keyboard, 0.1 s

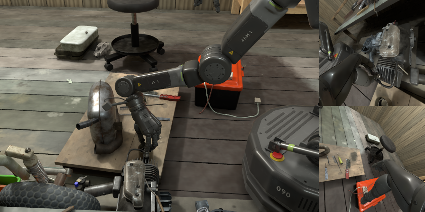R 198 363 1231, 0 100 0, -65 0 76, 96, tips 15 -12 123, 21 106 124, 4 106 125, -13 107 122, -28 104 102. L -47 711 763, 0 100 0, -67 0 74, 9, tips 15 -35 124, 24 -59 125, 7 -59 125, -10 -40 66, -22 -39 60. Camera 965, 0 58 82, 100 0 0

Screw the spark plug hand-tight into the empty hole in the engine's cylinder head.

L> s1 e3 x8 thumb 0 -2 0 index 0 2 0 middle 0 3 0
